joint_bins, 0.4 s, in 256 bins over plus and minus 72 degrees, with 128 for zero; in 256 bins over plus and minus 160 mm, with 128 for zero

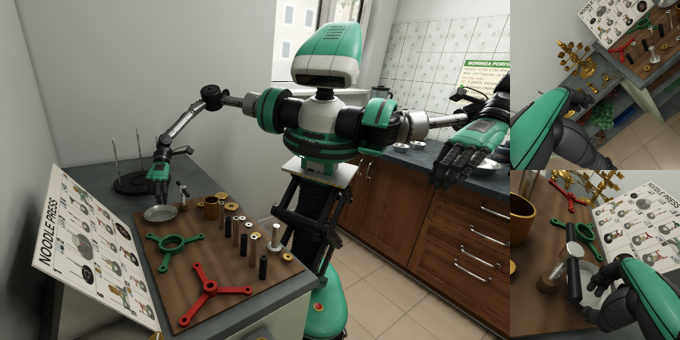R joints -40 100 22 95 145 -29 -67, 505 -385 54, 14 12 -98, 75 64 18, 22, tips 15 28 124, 24 66 125, 6 65 125, -10 41 66, -21 39 60. L joints 79 123 -48 121 128 -72 -25, 322 411 321, 1 0 -100, -87 50 -1, 96, tips 15 12 123, 21 -106 124, 4 -106 125, -13 -107 122, -28 -104 102. Torso joints 233. Base. Camera 1003 339 539, -77 -51 -39, -57 82 5

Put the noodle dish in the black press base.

110 131 137 124 141 133 114 30 128 132 128 128 123 128 128 124 128 128 128 128 128 128 128 128 128 128 128 128 128 128 255 128 128 128 128 128 128 128 128 128 128 128 128 128 128 128 128 128 128 128
